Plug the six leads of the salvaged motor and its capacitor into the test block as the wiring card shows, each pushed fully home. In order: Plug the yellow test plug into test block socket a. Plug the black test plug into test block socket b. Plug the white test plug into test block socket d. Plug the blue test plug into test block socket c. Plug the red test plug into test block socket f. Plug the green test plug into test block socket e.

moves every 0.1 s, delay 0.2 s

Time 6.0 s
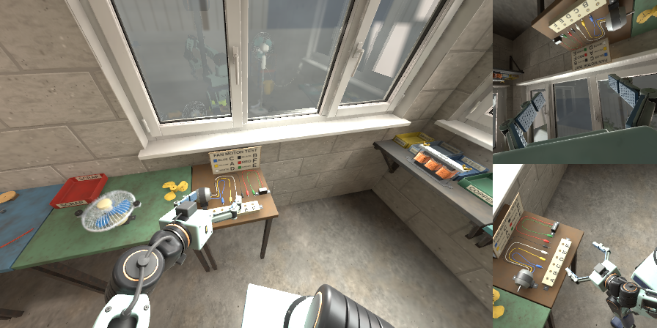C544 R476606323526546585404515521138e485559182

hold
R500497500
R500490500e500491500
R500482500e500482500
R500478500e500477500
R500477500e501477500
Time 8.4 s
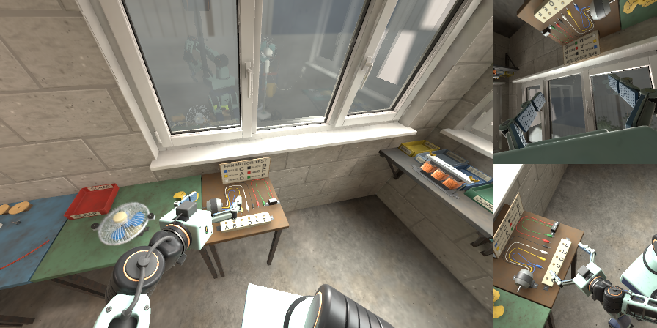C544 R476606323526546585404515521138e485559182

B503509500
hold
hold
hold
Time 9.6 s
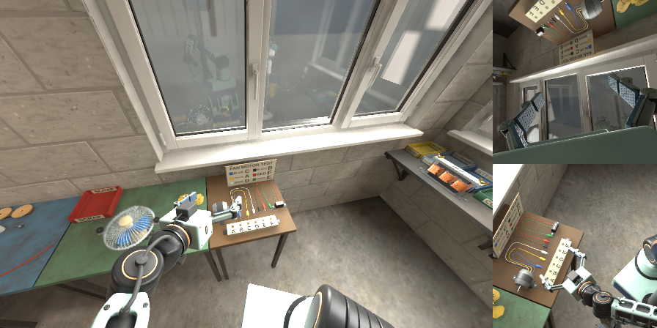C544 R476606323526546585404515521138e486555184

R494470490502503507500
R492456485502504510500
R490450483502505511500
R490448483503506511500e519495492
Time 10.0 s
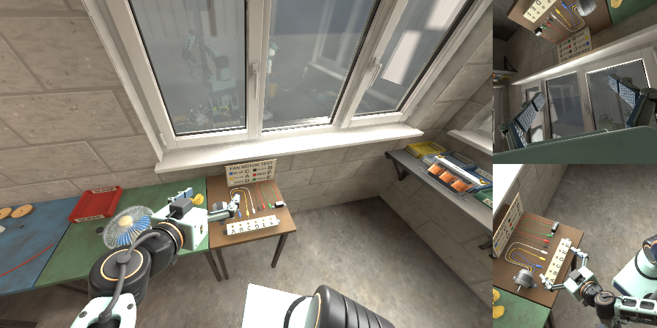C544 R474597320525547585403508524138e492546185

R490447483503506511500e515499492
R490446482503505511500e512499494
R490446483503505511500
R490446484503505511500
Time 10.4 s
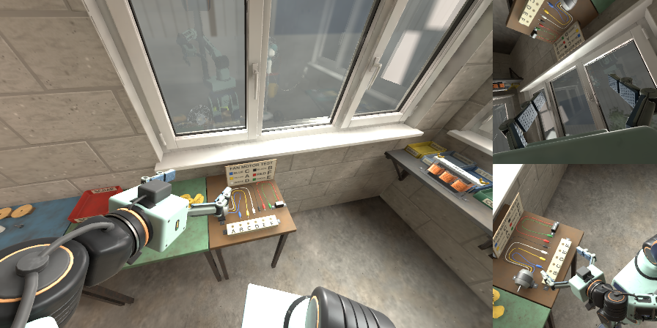C544 R470575313523548584406491532138e502542182

R491446484503505511500
R492446484504505512500e500498502
R492446484504505512500e497498504
R492446485503504511500e497494507
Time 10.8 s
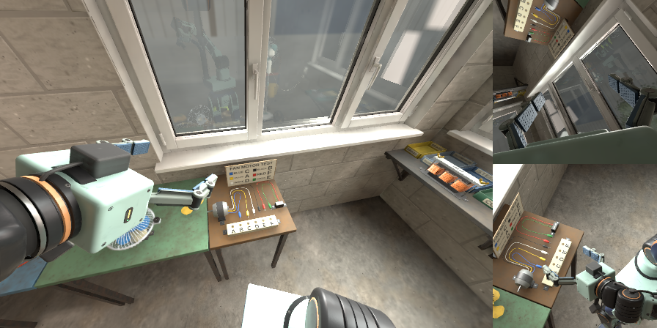C544 R466551305521549584411473538138e507539182

R494445486503504511500e496490510
R495446486503504511500e496489511
R495446486503503512500e496488513
R497445487503503512500e497487515
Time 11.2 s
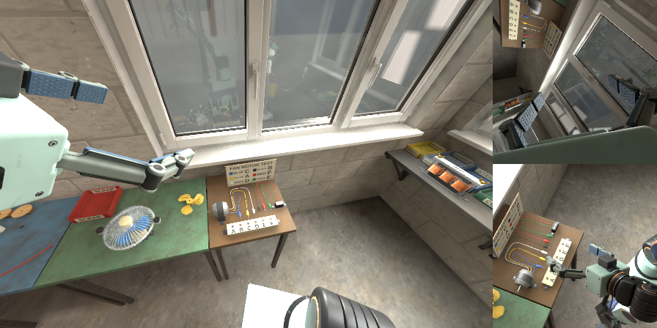C544 R463527298518549585420456542138e506536185

R500445487503502512500e498485517
R502446488503501512500e500484517
R505446488503501512500
R512447489503499513500
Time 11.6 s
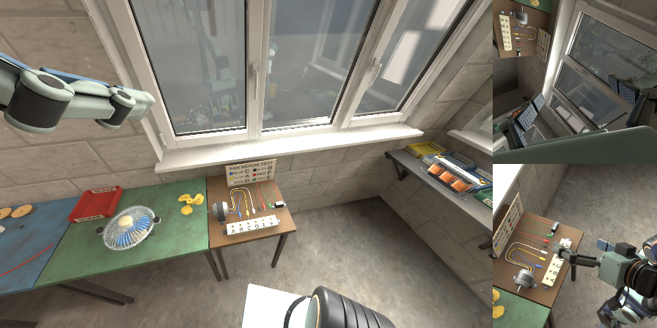C544 R463503292512549586432441543138e505530192

R519451490503496514500
R532459491501493514500
R543473494499490513500e544490496
R549494500495488512500e550497488
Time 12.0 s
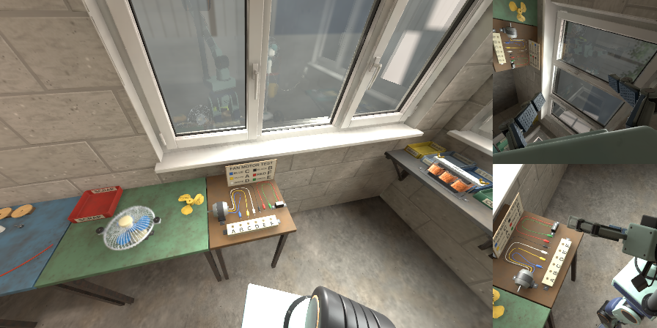C544 R469481288499547588444427539138e510521199

R550512504492488511500e552501486
R546526509489490510500e547503489
R540535511486492509500e538504494
R533542515484495508500e528502499
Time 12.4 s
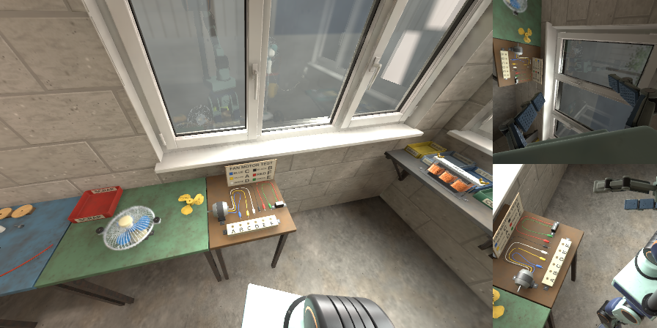C544 R490481288474553581451421537138e531519195

R528545518483498508500e519500502
R522547520483500508500e512498505
R517549521482503507500
R512549522483505506500
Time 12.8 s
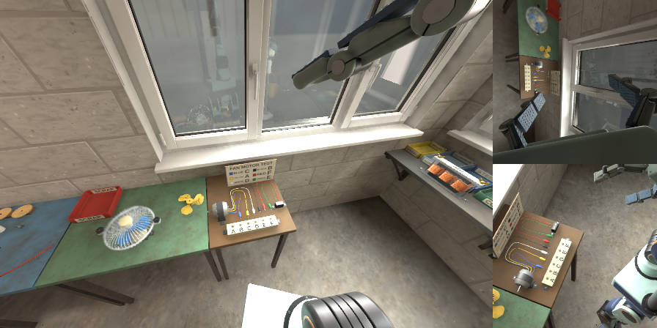C544 R504500295460566564459425552138e545520194

R509550524483507507500
R506550525484509506500
R504550525485510506500
R502550524486512506500e488491512
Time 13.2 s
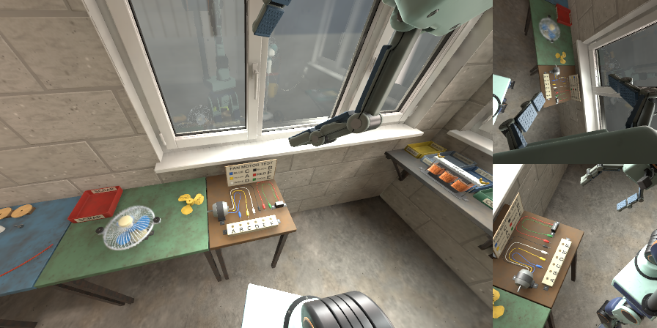C544 R509521305457576548472437573138e547518198

R502551524486513506500
R500550524487513505500
R499550523488514505500
R499551522490515505500
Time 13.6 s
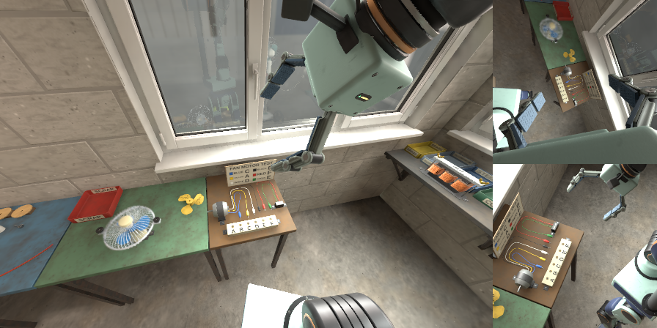C544 R509544316457582538491454588138e543513204

R498552522490516504500
R498552522490516504500
R498552521491516504500
R498552520493517504500
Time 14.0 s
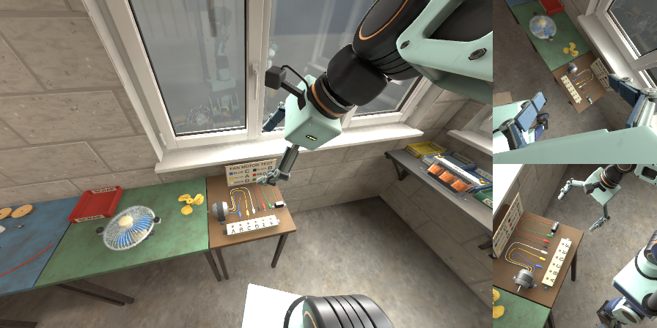C544 R509567326460585534515470594138e540509213

R498553519493518504500
R498552518494518504500
R499553518494518503500
R499553517495519503500e502493539
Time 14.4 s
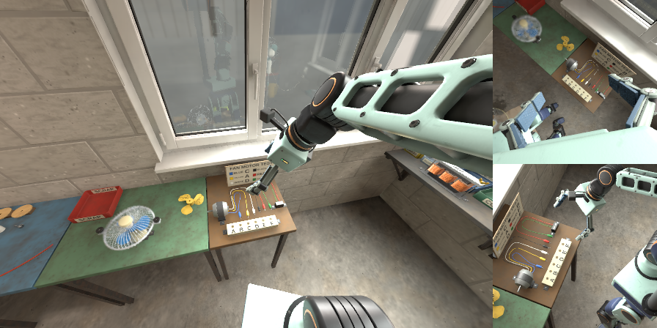C544 R508590334463587533540483590138e538505225

R499553517495519503500e502495543
R499554516496519502500
R499553515497518502500
R499553514497518502500
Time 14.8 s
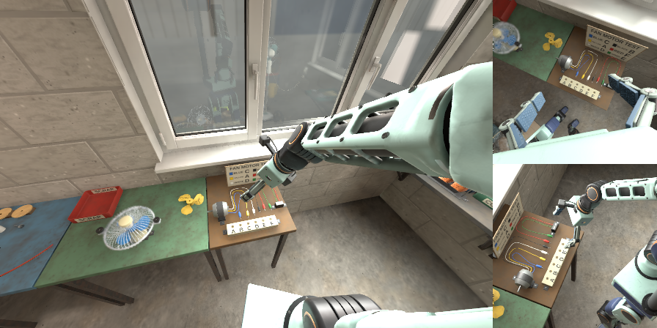C544 R507614341468588534565494576138e537502243

R500553513497519501500
R501542511498515501500
R501526506500509500500
R501516504500506500500
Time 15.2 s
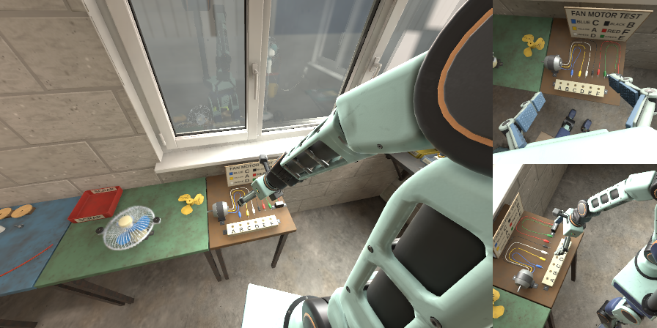C544 R507637346477590537583499556138e535503266

R502518501499506499500e515507523
R501518503499506500500e528510526
R500515504500506501500e530512525
R500520505500508501500e526516531
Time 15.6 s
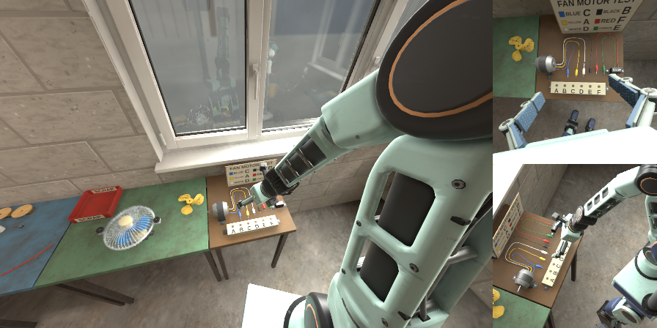C544 R508646348481591538589499547138e538507278

R500534507500512501500e527529548
R501543509499514501500e527539556
R502539507499513500500e520539549
R502528504500510500500e511530534
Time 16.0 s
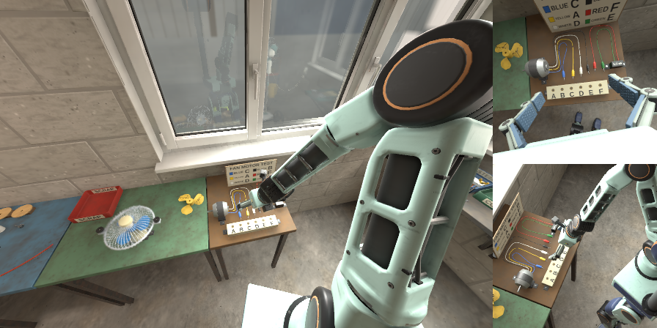C544 R508658350486591540595500533138e550515294

R500514501501505500500e504516516
R500504500
R500500499500500500500
hold
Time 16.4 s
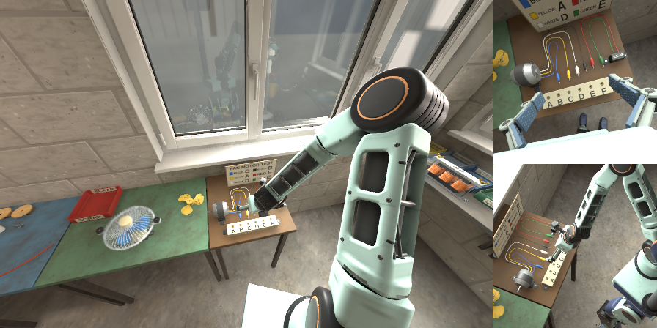C544 R508668352491591541598500521138e556528309

hold
R498502503495500499460
R495503507490501498460
R492504509488501498460e468494501
R491505510489501498460e484504507
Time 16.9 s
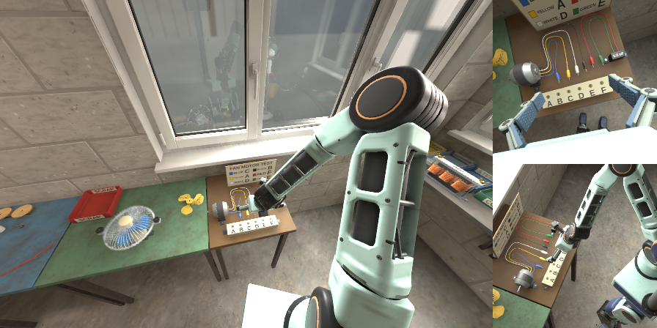C544 R508669352492592539598500521138e553527309

R492507510489501498460e501514514
R492511510486501498460e515526523
R491513510484502498460
R491516509483502498460
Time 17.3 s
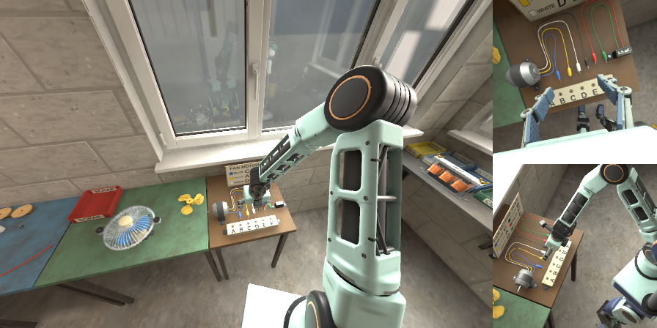C544 R505671357496597523598500519094e546528312

R491518509483501498460
R492520509483501498473
R493522509483501498500
R494522508484501498500
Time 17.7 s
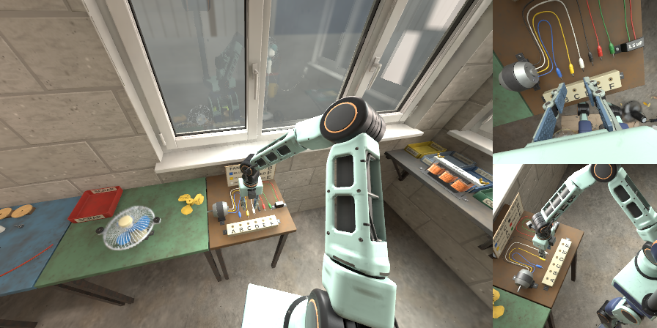C544 R501678361500600498599500517035e552546325

R495522508485501498500
R497521506486502497500
R498520505488502497500
R499518503491501498500
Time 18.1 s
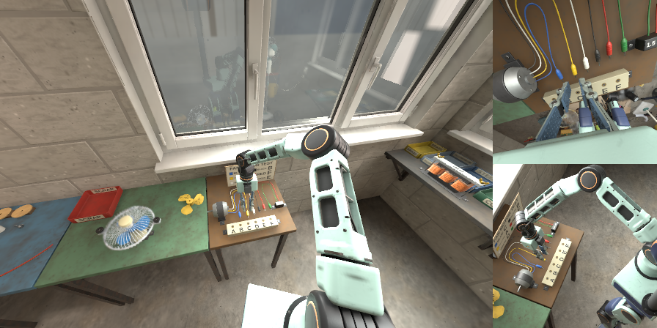C544 R498687365503596473599501515023e548568335

R499515502494500499500
R500508501
R500502501500500500500
hold
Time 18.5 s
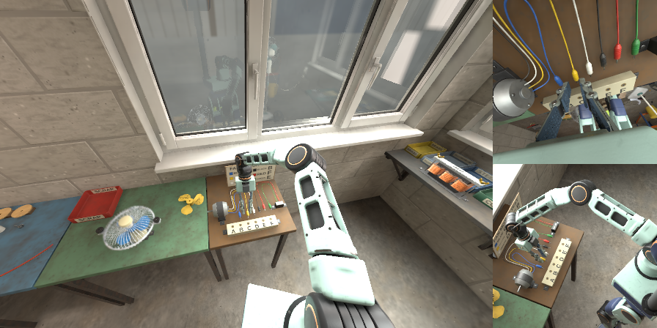C544 R498695366506591458599500513023e541584338

hold
R502503501
R504506501501499500500
R504508502501498500500
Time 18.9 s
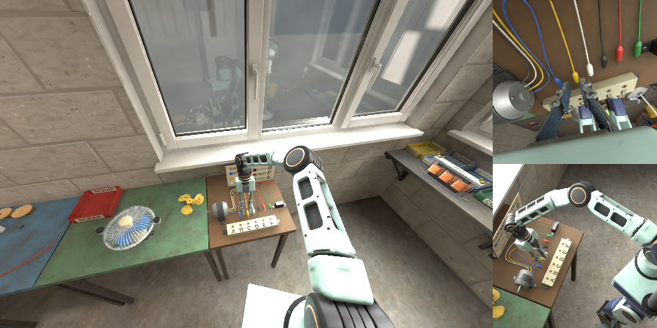C544 R498696366506591458599500513023e541585338

R502509503
R500509504
R499507504
R500504502
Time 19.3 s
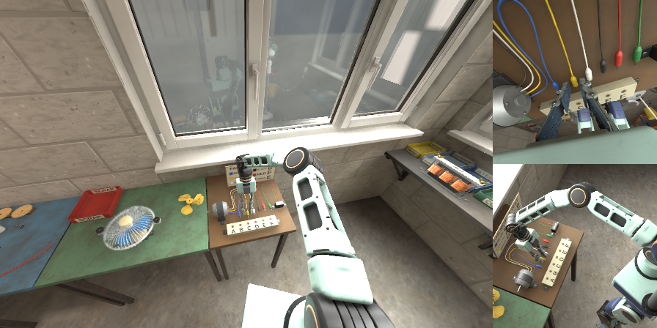C544 R499699367506591459599500515023e541587339

R500502501
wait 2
R500501501
R500501501500500500490
R500500501500500500490
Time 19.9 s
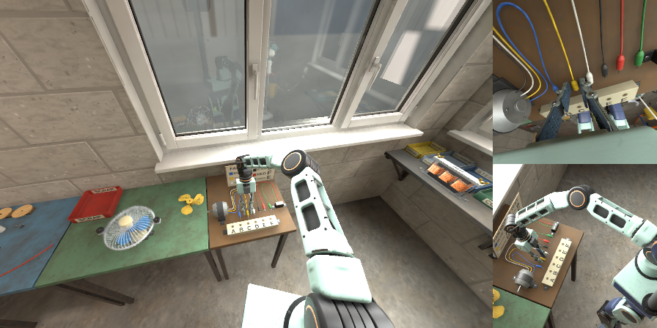C544 R499700368506591459599500515023e540589339

R499500500500500500479
hold
R500500500
hold
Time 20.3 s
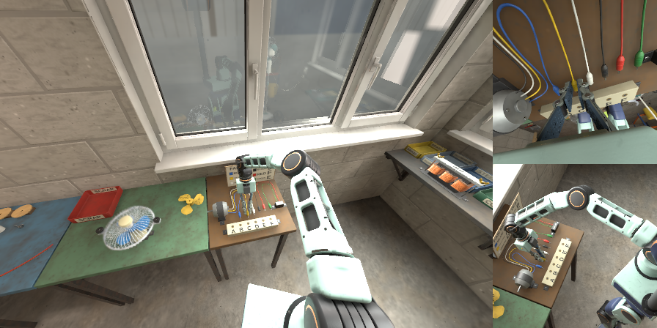C544 R499700368506591458599500515013e540589339

hold
hold
R499489499504500500500
R499479498508500501500
R498475497513500501500
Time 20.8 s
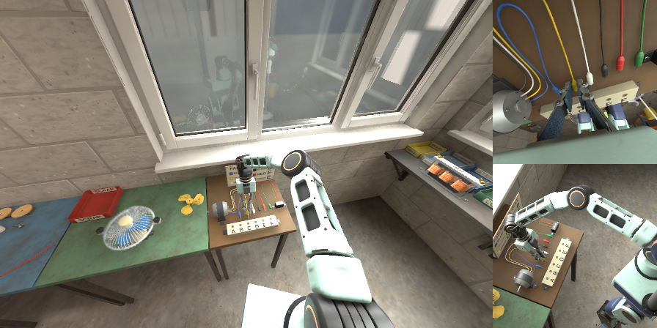C544 R499700368506591459599500515012e540589339

R497477496516501501500
R495478495517501501500
R495481494517501502500
R494484493518501502500
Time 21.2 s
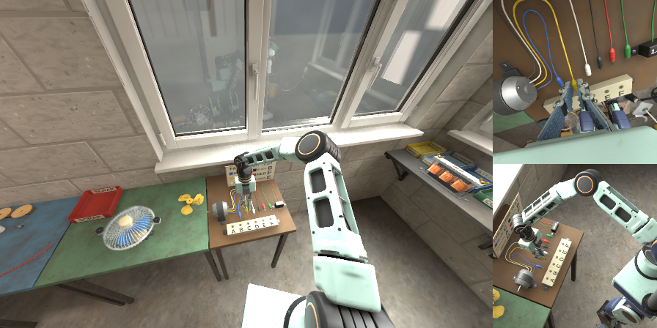C544 R497690367505598480599498514012e547570336

R492487492518501501500
R490488492518500501500
R490490492518501501500
R490493492517501501500
